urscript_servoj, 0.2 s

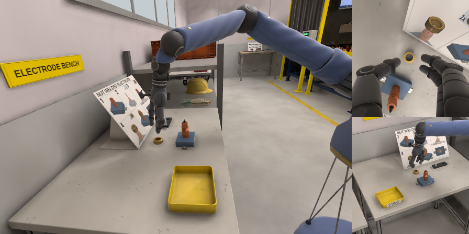R joints 125 15 -129 75 -64 31 -142, 968 -118 90, 18 0 -98, 35 -94 6, 49, tips 0 -36 176, 15 35 178, -15 35 178. Torso joints 455. Base. Camera 813 608 425, 8 -92 -38, -100 -6 -8
servoj([2.1845, 0.2652, -2.2561, 1.3145, -1.1199, 0.5383, -2.4719])
rq_move(173)
set_thumb([0.000, -0.036, 0.176])
set_index([0.015, 0.035, 0.178])
set_middle([-0.015, 0.035, 0.178])
set_torso([0.455])
set_base([0.000, 0.000, 0.0000])

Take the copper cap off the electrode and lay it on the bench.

servoj([2.2392, 0.3254, -2.2139, 1.4481, -1.0816, 0.3732, -2.3865])
rq_move(174)
set_middle([-0.015, 0.034, 0.178])
set_torso([0.456])
set_base([0.000, 0.000, 0.0002])
